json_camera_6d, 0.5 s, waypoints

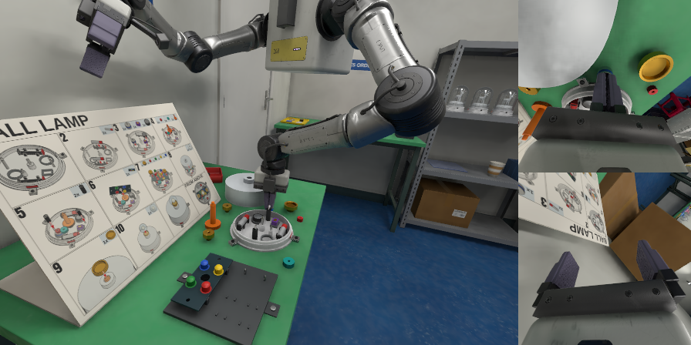R -305 -223 458, -7 94 -33, 66 -21 -72, 94. L 32 91 733, -7 93 36, 97 14 -19, 3. Base. Camera 380, 7 -93 -36
{"right": {"position": [-0.305, -0.223, 0.458], "rotation": [0.746, 0.271, 0.608, 0.662, -0.207, -0.721], "gripper": 0.094}, "left": {"position": [0.032, 0.091, 0.733], "rotation": [0.227, -0.334, 0.915, 0.972, 0.142, -0.190], "gripper": 0.003}, "base": [0.000, 0.000, 0.000]}

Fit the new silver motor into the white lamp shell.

{"right": {"position": [-0.306, -0.223, 0.458], "rotation": [0.746, 0.271, 0.608, 0.662, -0.207, -0.721], "gripper": 0.094}, "left": {"position": [0.033, 0.075, 0.727], "rotation": [0.219, -0.336, 0.916, 0.974, 0.138, -0.182], "gripper": 0.000}, "base": [0.000, 0.000, 0.000]}
